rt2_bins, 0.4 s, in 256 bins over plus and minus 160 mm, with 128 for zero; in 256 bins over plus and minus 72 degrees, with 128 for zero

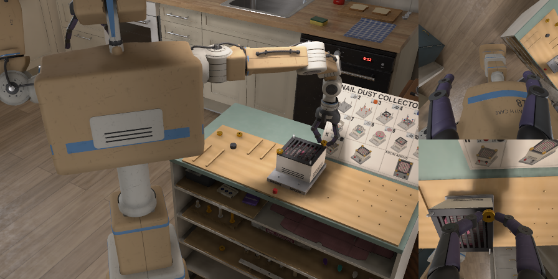R 127 -720 136, -1 0 -100, -77 -64 0, 19, tips 0 -17 146, 0 18 146. L 275 72 559, 0 0 -100, 0 -100 0, 126, tips 0 75 146, 0 -74 147. Base. Camera -1206 6 1148, 81 -17 -56, -22 -97 -2

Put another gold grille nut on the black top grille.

0 127 128 121 128 128 128 246 128 128 128 128 128 128 128 128 128 128 128 128 0 128 128 128 128 128 128 128 128 128
